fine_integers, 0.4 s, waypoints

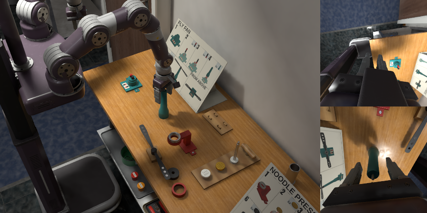R 477 -190 936, 0 0 -100, -93 -36 0, 70. L 273 320 1060, 0 0 -100, 95 -31 0, 24. Base. Camera -108 -1237 2121, 33 61 -72, 88 -48 0
47701,-19008,93574,-25891,17777,-34,7001,27339,31967,105951,-25380,-18510,60,2355,0,0,0

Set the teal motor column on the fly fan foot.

47707,-19052,93494,-25819,17729,-34,3001,27324,31976,105950,-25385,-18514,59,2355,-2,9,-4
